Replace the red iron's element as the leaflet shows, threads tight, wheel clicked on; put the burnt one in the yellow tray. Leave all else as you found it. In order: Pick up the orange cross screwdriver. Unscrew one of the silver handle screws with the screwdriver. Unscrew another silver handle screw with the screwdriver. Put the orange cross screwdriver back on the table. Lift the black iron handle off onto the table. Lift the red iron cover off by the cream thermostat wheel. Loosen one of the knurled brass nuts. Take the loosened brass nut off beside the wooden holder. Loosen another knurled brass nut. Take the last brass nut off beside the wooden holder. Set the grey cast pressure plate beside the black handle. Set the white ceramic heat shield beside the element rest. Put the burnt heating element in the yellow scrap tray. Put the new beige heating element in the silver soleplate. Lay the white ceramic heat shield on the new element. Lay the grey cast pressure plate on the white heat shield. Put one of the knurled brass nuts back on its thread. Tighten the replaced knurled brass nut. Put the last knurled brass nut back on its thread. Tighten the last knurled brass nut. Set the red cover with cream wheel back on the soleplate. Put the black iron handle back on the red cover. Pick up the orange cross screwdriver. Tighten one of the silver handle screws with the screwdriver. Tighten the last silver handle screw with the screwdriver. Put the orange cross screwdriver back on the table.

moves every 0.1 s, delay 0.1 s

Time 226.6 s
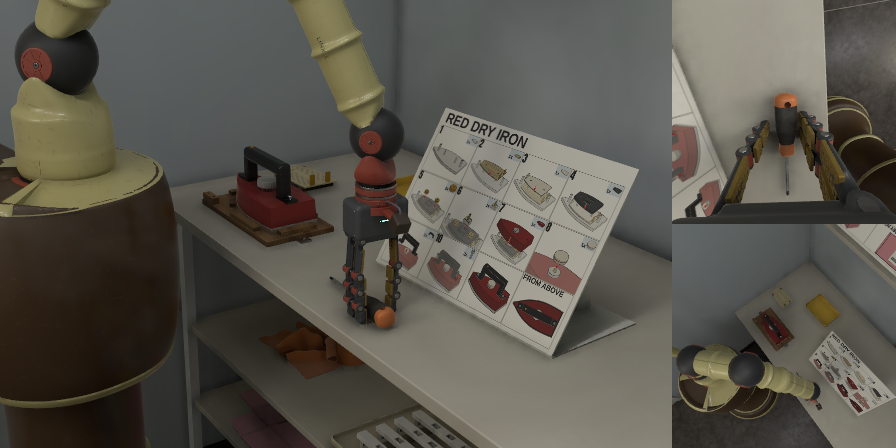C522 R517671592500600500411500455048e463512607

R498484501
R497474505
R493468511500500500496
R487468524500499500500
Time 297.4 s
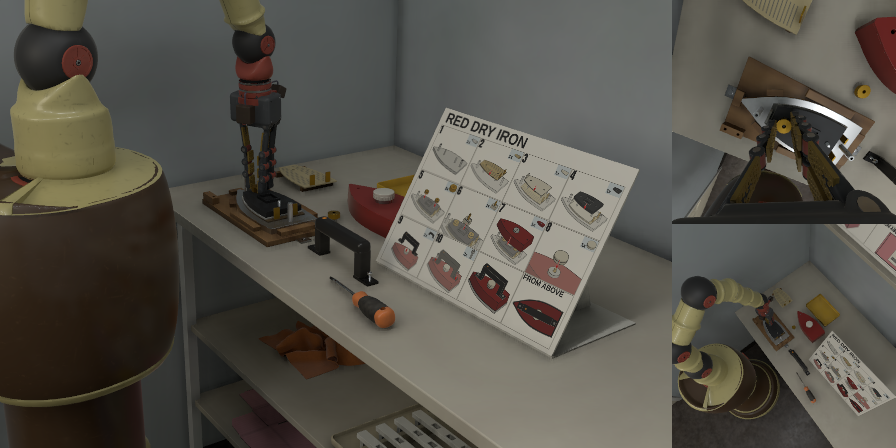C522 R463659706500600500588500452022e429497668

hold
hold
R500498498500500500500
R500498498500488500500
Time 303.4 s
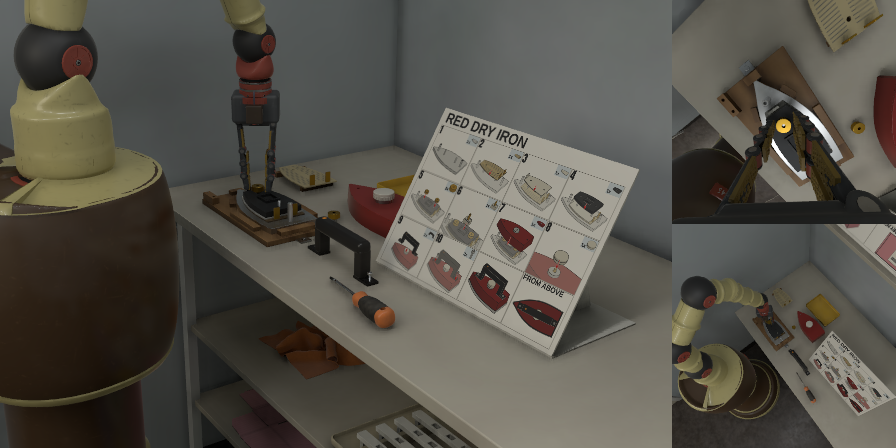C522 R463659705500600500599500489030e429497669

R499498499500521500500
hold
hold
R501499499
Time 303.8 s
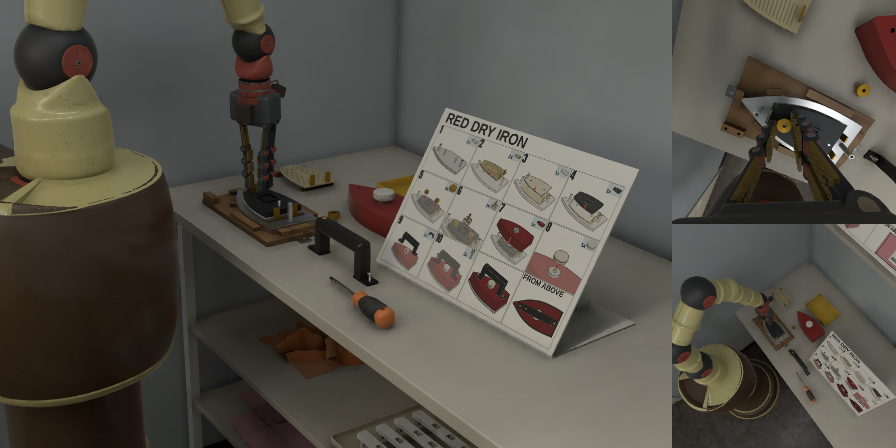C522 R463659705500600500588500452023e428497668

hold
R501499499500499500490
hold
hold
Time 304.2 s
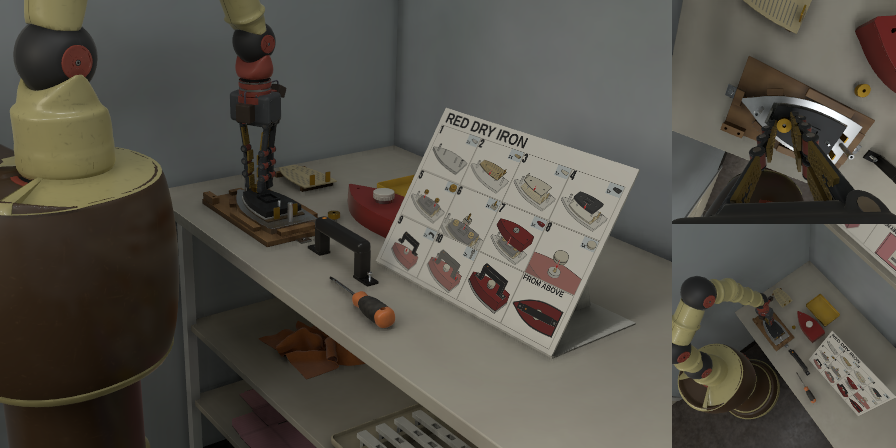C522 R463659705500600500588500452022e429497669

R500499499501477499500
R500499499501454499500
R501499499500446500500
R501499499500445500500
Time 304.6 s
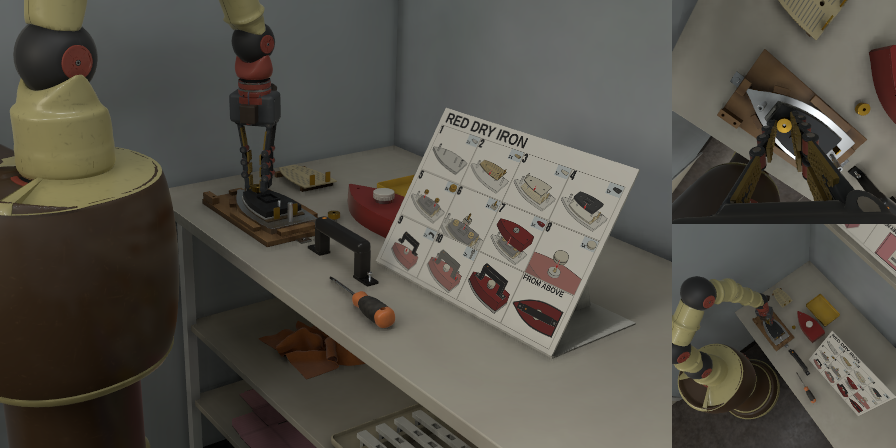C522 R463659705500600500599500484022e428497668

R500499499500445499500
R500499499500445499500
R500499499500445500500
R500499499500445500500
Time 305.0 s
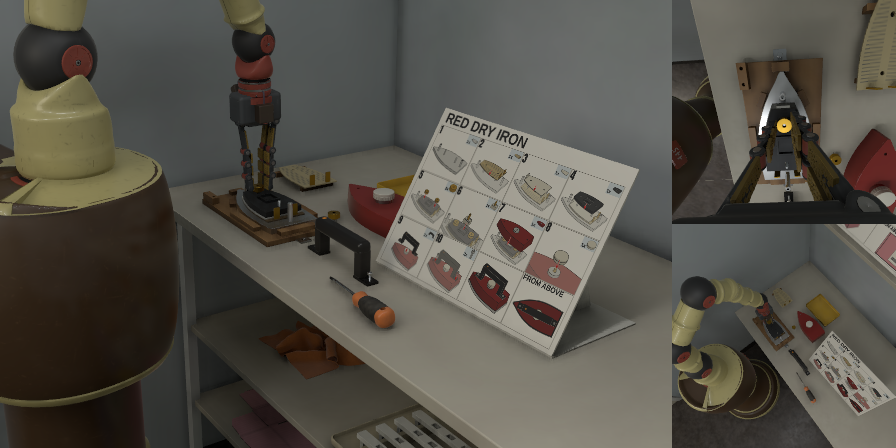C522 R463659705500600500579500562022e428497668

R500499499500445500500
R500499499500445500500
R500499499500445500500
R500499499500445500500
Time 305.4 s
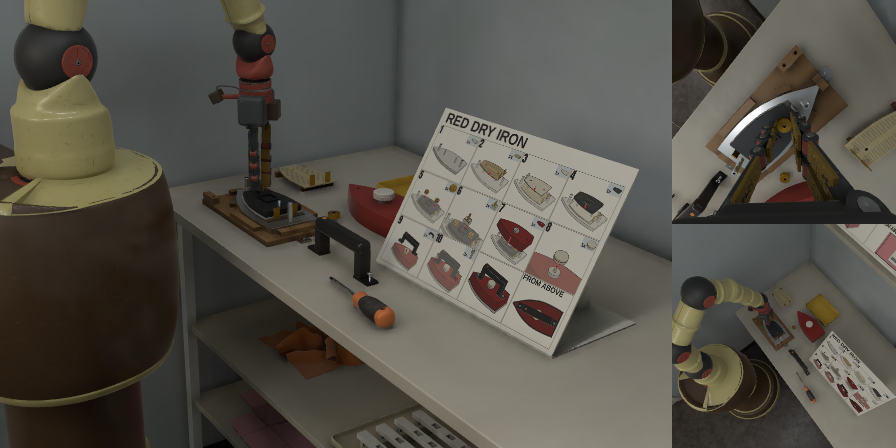C522 R463658705500600500497500600022e429497668

R500499499500445500500
R500499499500446500500
R500499499500446500500
R500499499500445499500
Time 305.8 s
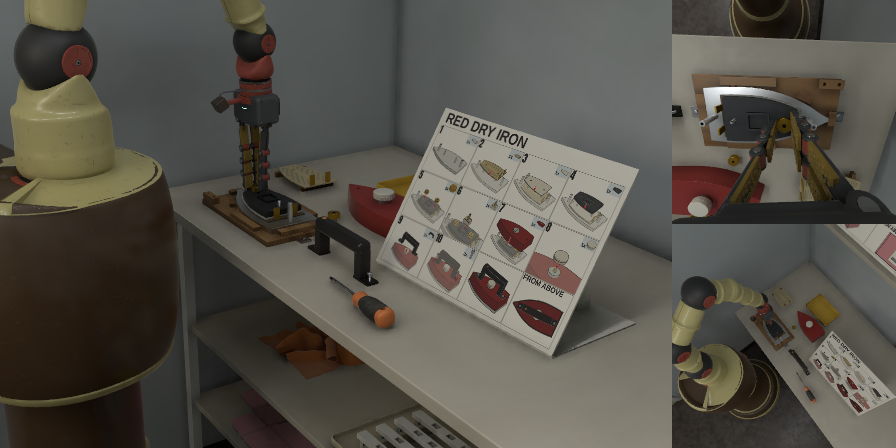C522 R463658705500600500432500573022e429497668

R499499499500445499500
R499499499500445500500
R500499499500445500500
R500499499500446500500
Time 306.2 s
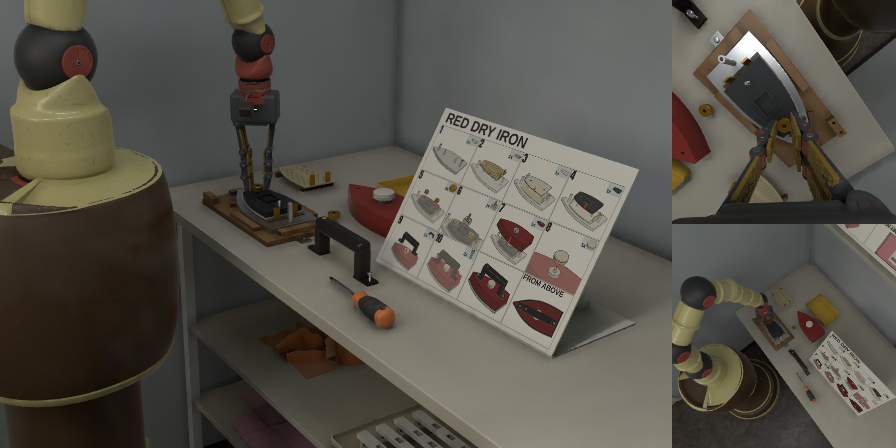C522 R463658706500600500400500499022e428497668

R500499498500446500500
R500499498500445500500
R500498498500445500500
R500498499500445499500
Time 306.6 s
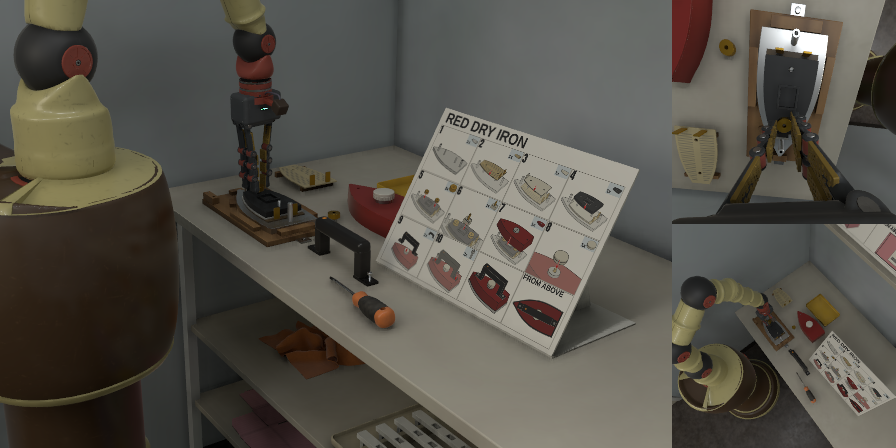C522 R463658706500600500433500426022e429497668

R500498499500446499500
R500498499500446500500
R500498499500445500500
R500498499500449500500
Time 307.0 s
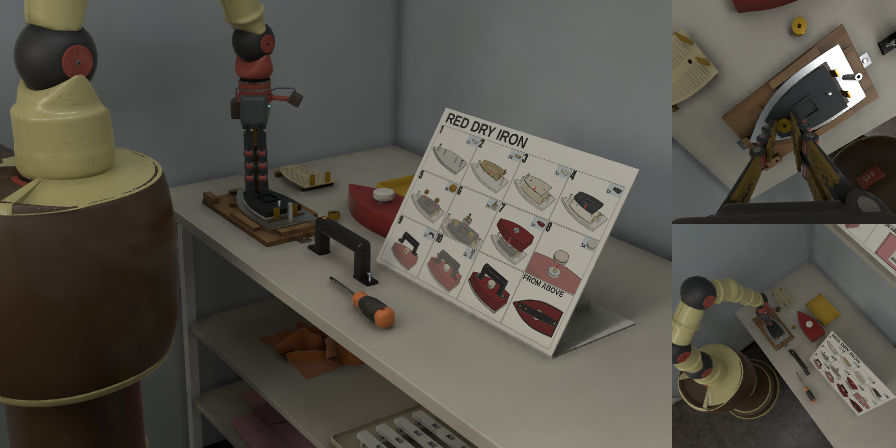C522 R463658706500600500509500400022e428497668

R500497499500468500500
R500495499
hold
hold
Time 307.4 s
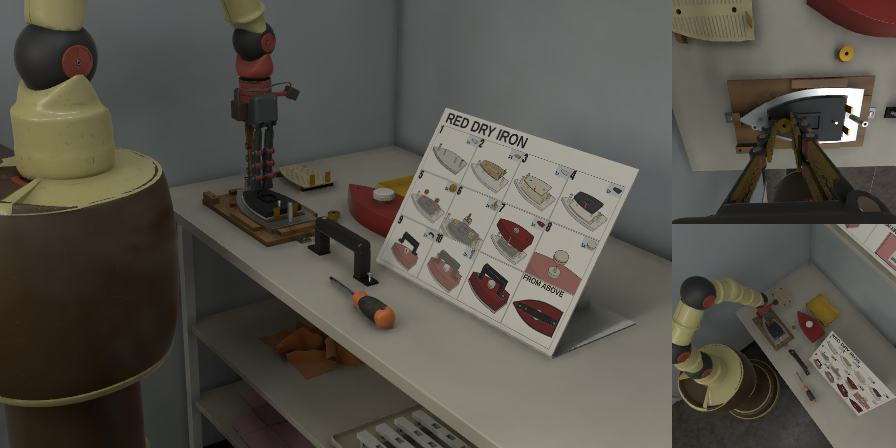C522 R463658706500600500555500417022e428496668

hold
hold
R500491498
R502484499
R513480503501501500500
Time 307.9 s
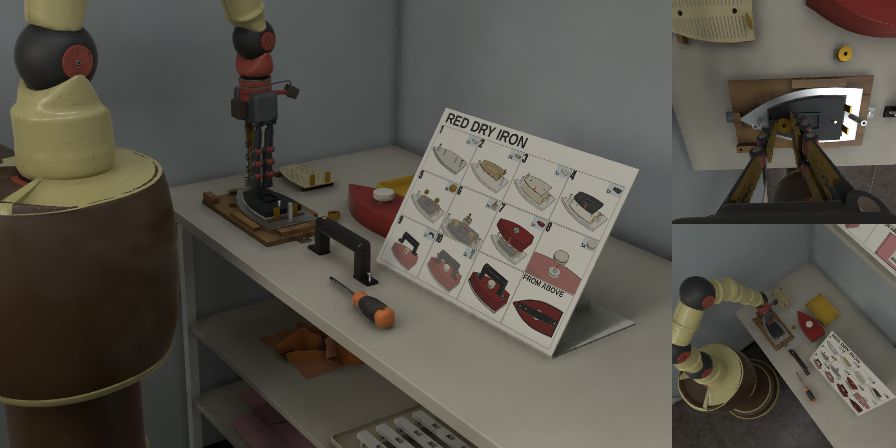C522 R463656706500600500555500416022e427496667

R525484507500503500500
R541498512500504500500
R550515515500505500500
R546529513500505500500
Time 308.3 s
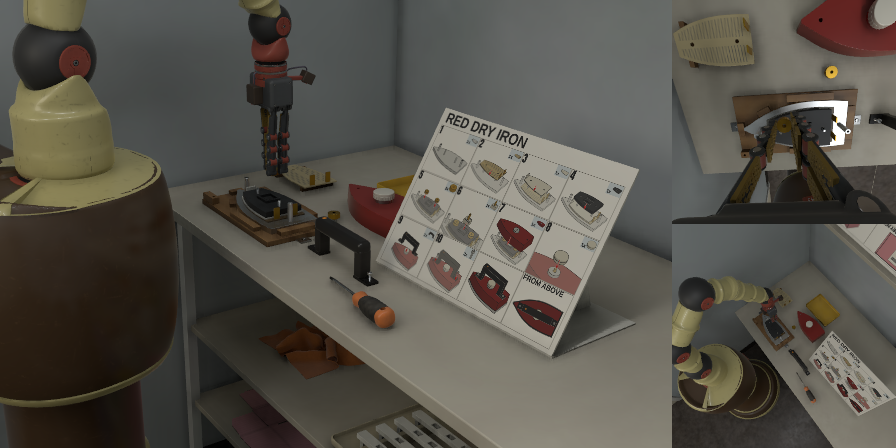C522 R473651709500600500552500415022e431496667

R536534510500504499500
R519531505
R507524501501501498500
R501514499
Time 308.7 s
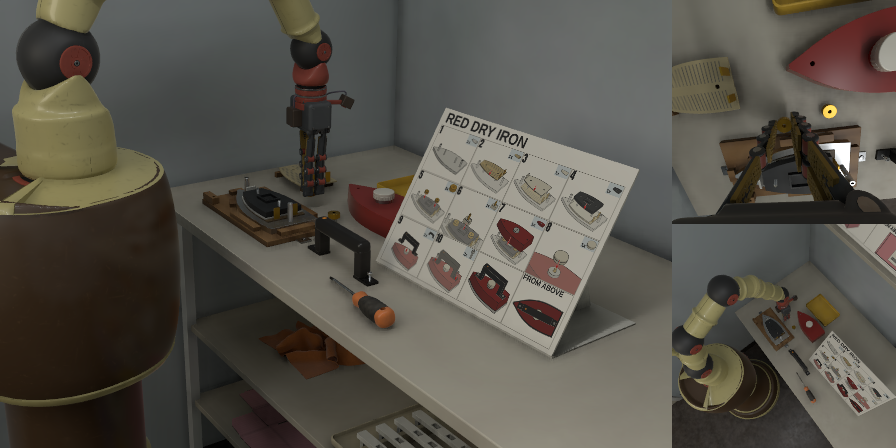C522 R489665714498600499547500412022e445508675

R499507498
hold
hold
hold
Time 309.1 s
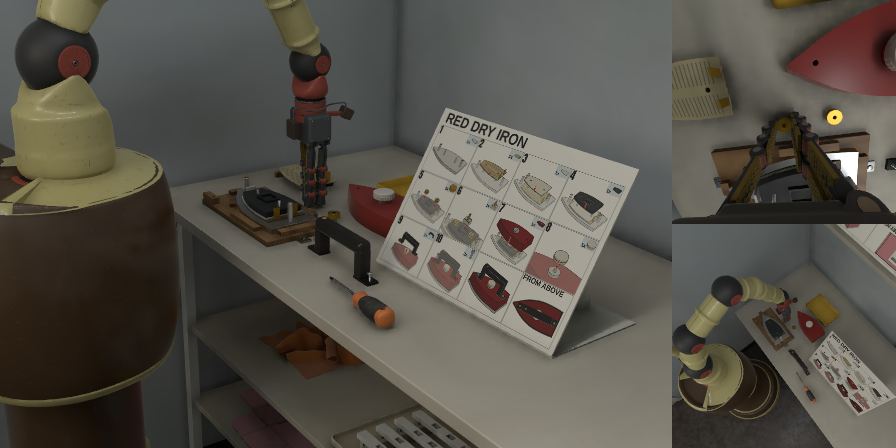C522 R489670714500600500547500412022e447511676

R500500499500500500510
hold
hold
hold
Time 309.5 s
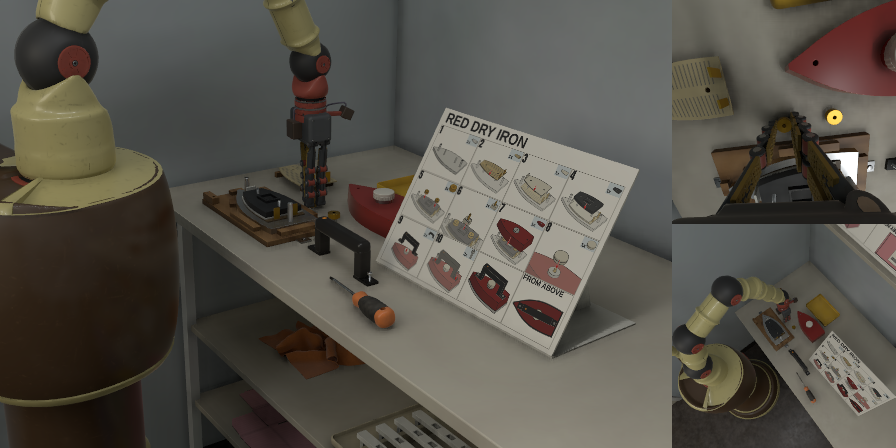C522 R489670714500600500547500412022e447511677

hold
hold
R499498499
hold
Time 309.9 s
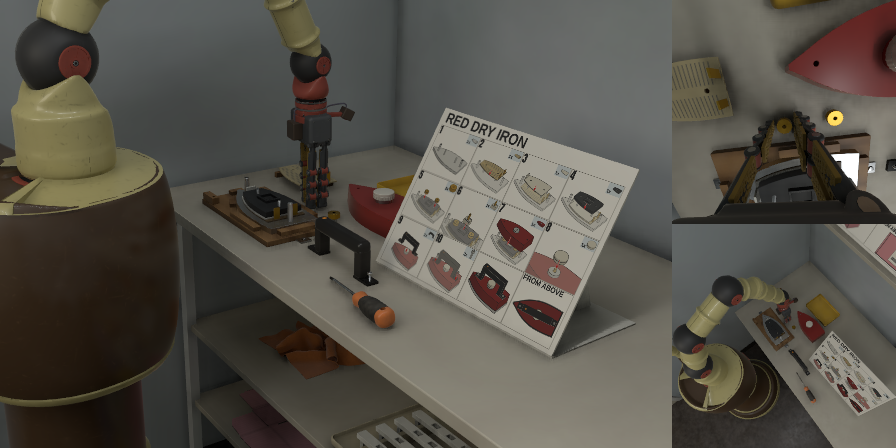C522 R489670714500600500547500412032e447512677

hold
hold
R500491499
R499482498500502500513
R495471494500510500500
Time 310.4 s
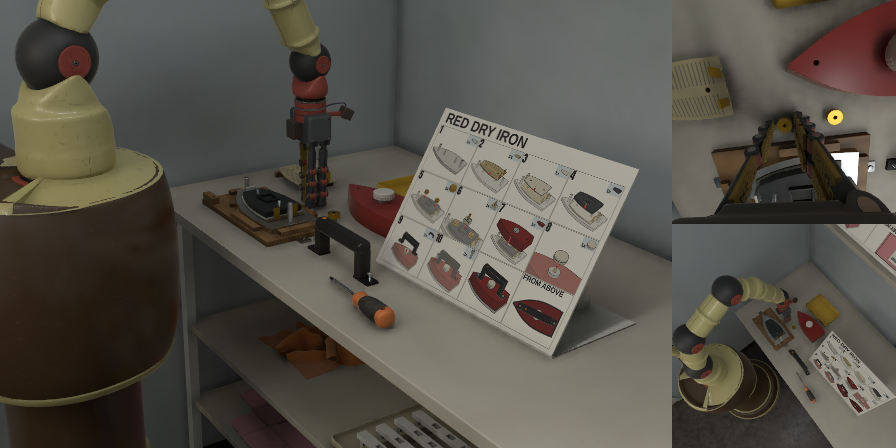C522 R489669714500600500547500412032e446511676

R489465489500521500500
R483465484501535500500
R477471479500547501500
R475480477500552501500
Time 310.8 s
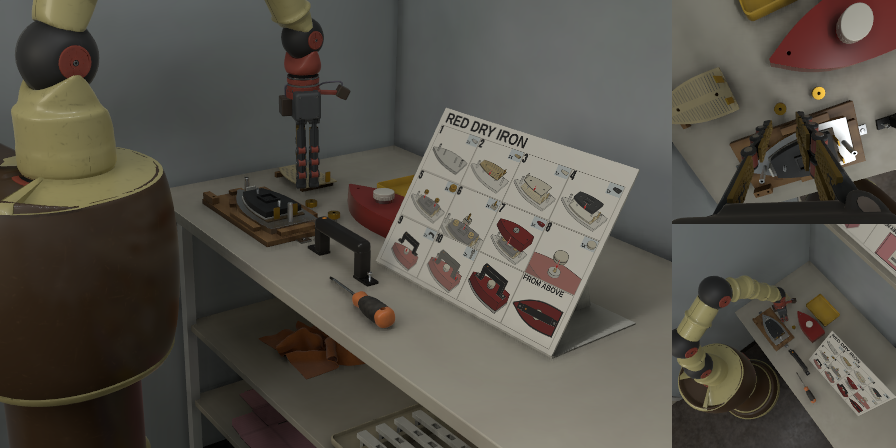C522 R485656710501600501517500401042e438500669

R475488477500553501500
R475494477500552501500
R477497479500548501500
R483498485500535501500
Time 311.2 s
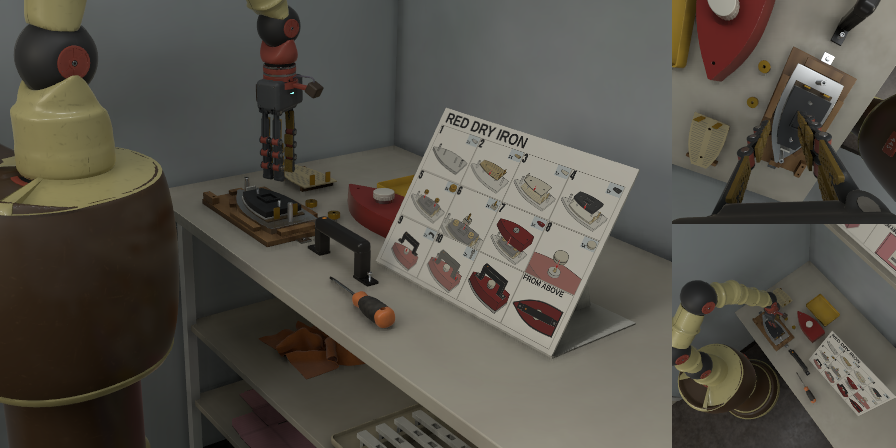C522 R473650699501600501435501424045e428492660

R490498490499521501500
R496498495499510501500
hold
R500499499500500500500
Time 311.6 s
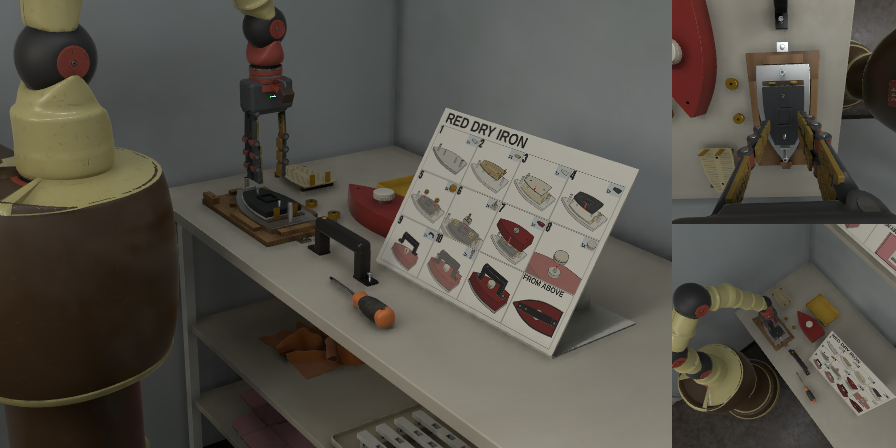C522 R469650696500600500416500446045e427491659

hold
hold
R500504498
R500511498
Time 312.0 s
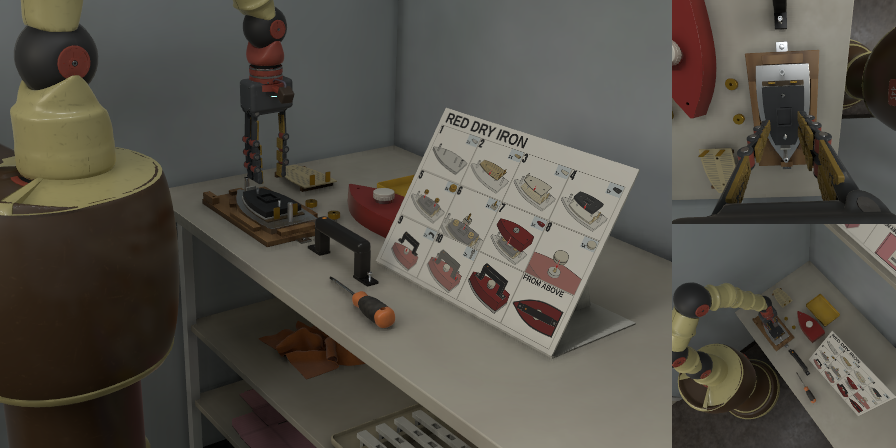C522 R469650696500600500416500446045e427491659

R500520499
R500523499
R500518499
R500510499
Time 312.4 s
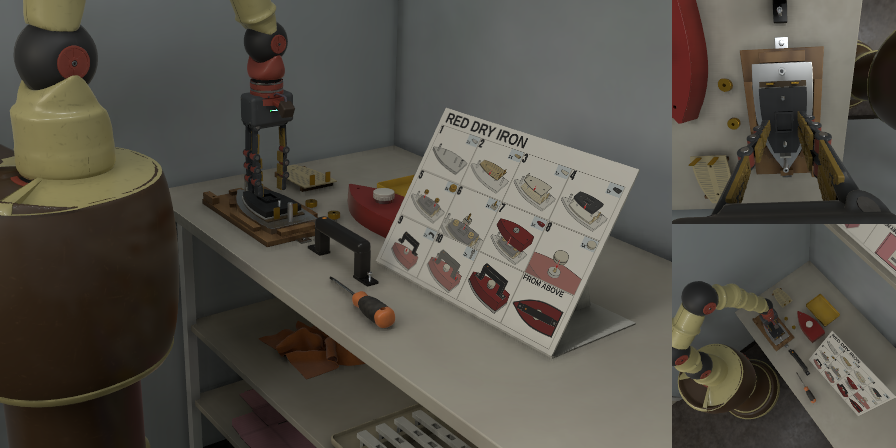C522 R469658696500600500416499446045e432496663

R499503498
hold
R500499499500500500460
R500499499500500500460
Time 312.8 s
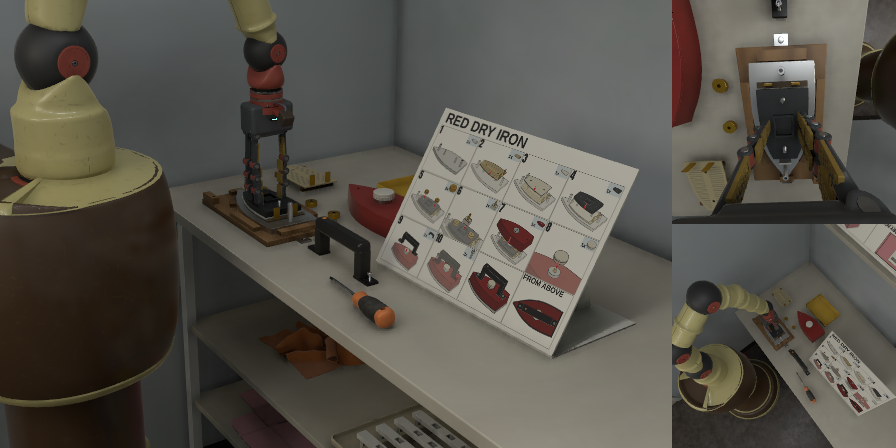C522 R469661696500600500416500446045e433498664

R500499500500500500460
R500499499
R500499499501500499460
R500499499501500499465
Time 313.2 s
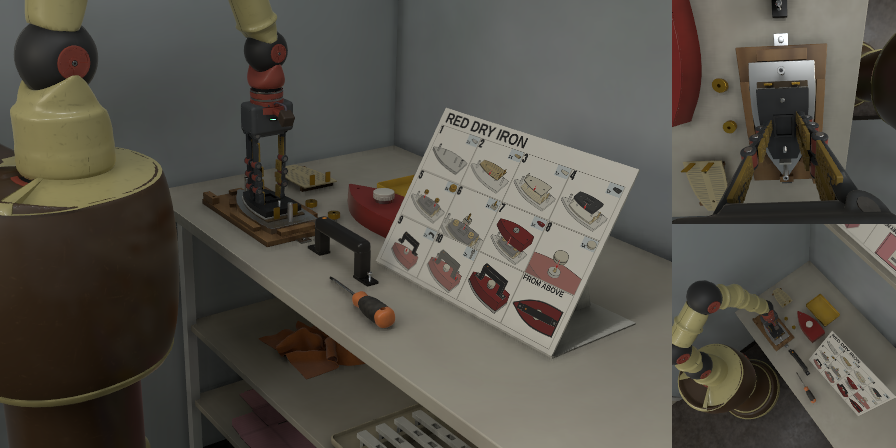C522 R469661696500600500416499446035e433498665

hold
hold
hold
hold
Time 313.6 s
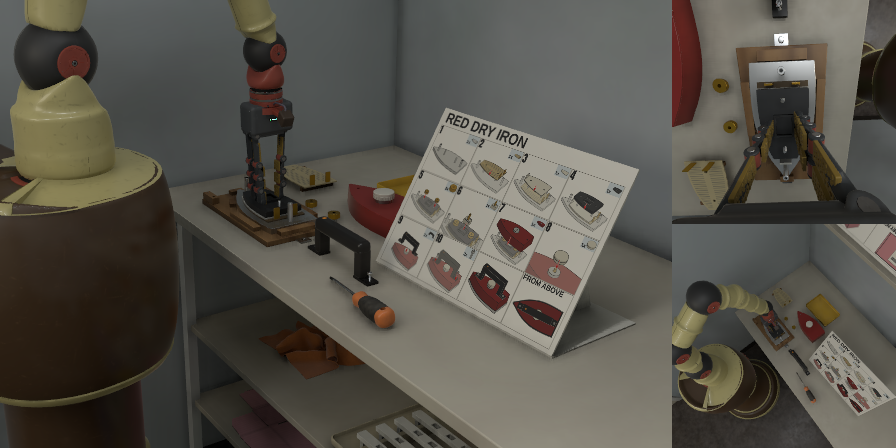C522 R469661696500600500416500446033e433498664

hold
hold
R500496498502500497500
R499494498504500495500
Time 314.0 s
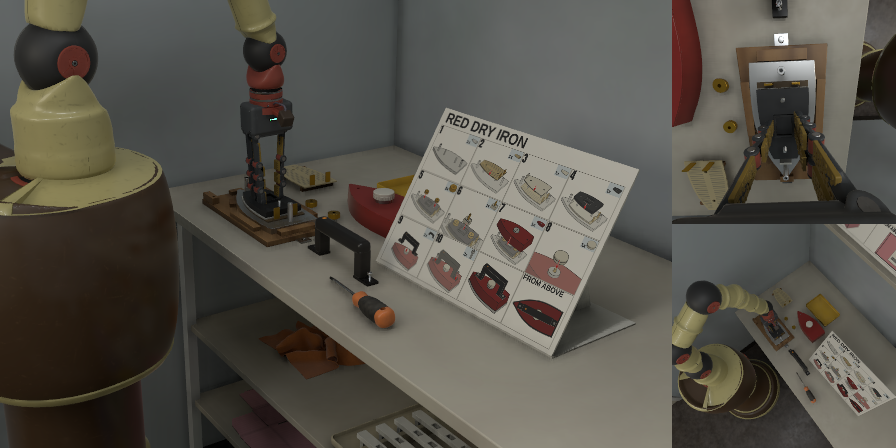C522 R469661696500600500416500446032e433498664

R498493498505499493500
R498493498505499493500
R498493498503500495500
R500493499500500499500
